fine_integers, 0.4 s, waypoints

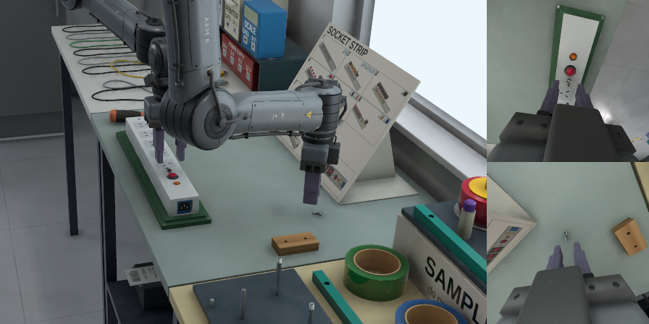R 351 -97 47, 0 0 -100, -51 -86 0, 24. L 100 58 93, 0 0 -100, -100 1 0, 34. Base. Camera -280 -1317 786, 33 83 -44, 94 -34 5
35149,-9713,4720,30246,-8352,4,2410,9972,5809,9258,22152,-22270,103,3400,0,0,0

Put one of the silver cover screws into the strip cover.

35150,-9714,4716,30245,-8351,3,2409,9722,7235,7096,22460,-21996,-28,2400,-4,-3,2
